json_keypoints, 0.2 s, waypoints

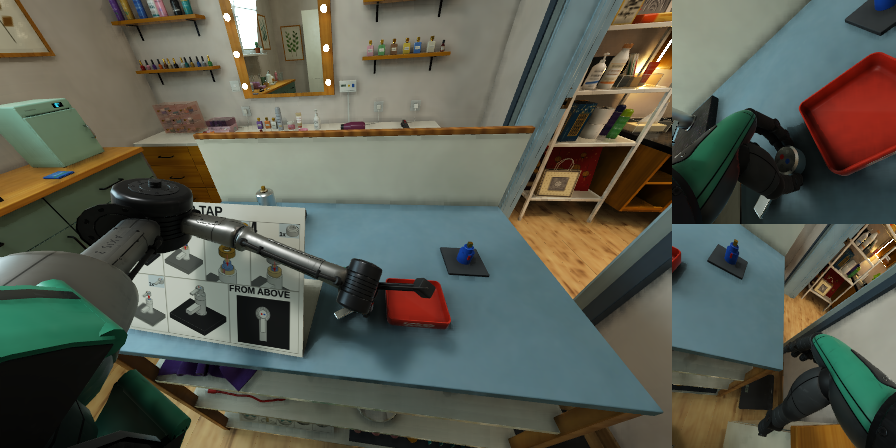R 380 -309 121, -1 -1 -100, 100 -1 -1, 96, tips 15 -12 123, 21 106 124, 4 106 125, -13 107 122, -28 104 102. L 445 141 18, 1 0 -100, -93 -38 -1, 36, tips 17 -14 124, 24 -65 125, 7 -65 126, -10 -43 56, -22 -42 51. Base. Head 27 32. Camera 150 41 489, 69 38 -61, 45 -89 -5
{"right": {"points": [381.5, -308.6, 241.4, 322.5, -309.1, 121.9, 438.5, -309.7, 120.9], "thumb": [15.0, -12.1, 123.0], "index": [21.1, 105.7, 124.2], "middle": [4.0, 106.3, 125.3], "ring": [-12.5, 106.7, 121.6], "little": [-28.1, 104.4, 102.2]}, "left": {"points": [444.3, 140.6, 138.4, 418.8, 130.6, 18.2, 471.1, 151.8, 18.6], "thumb": [16.8, -13.6, 124.5], "index": [24.4, -65.0, 125.5], "middle": [6.5, -65.1, 125.7], "ring": [-10.2, -43.1, 55.9], "little": [-22.0, -42.1, 50.8]}, "base": [0.0, 0.0, 0.000], "head": [0.471, 0.559]}

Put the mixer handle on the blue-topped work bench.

{"right": {"points": [380.2, -306.8, 243.5, 322.0, -307.8, 123.6, 438.0, -308.0, 123.4], "thumb": [14.9, -12.0, 123.1]}, "left": {"points": [444.7, 141.2, 138.2, 409.9, 127.4, 18.0, 480.8, 156.1, 18.5], "thumb": [15.8, -5.0, 124.5], "index": [24.5, -80.1, 125.5], "middle": [6.6, -80.7, 125.7], "ring": [-10.2, -40.6, 59.4], "little": [-21.5, -40.6, 53.3]}, "base": [0.2, 0.0, 0.000]}
